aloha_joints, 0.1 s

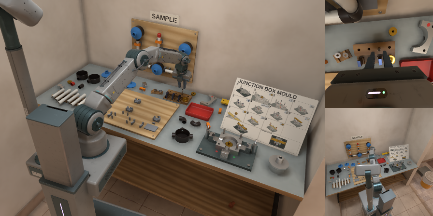R joints 14 61 -15 53 20 55 -24, 754 -248 943, 24 -3 -97, -11 -99 1, 23. Torso joints 557. Base. Camera -752 -588 1868, 78 24 -58, 32 -95 4
[0.246, 1.064, -0.268, 0.926, 0.352, 0.954, -0.418, 0.21, 0.557, 0.000, 0.000, 0.000]

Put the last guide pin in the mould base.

[0.247, 1.070, -0.267, 0.925, 0.353, 0.949, -0.419, 0.21, 0.557, 0.000, 0.000, 0.000]
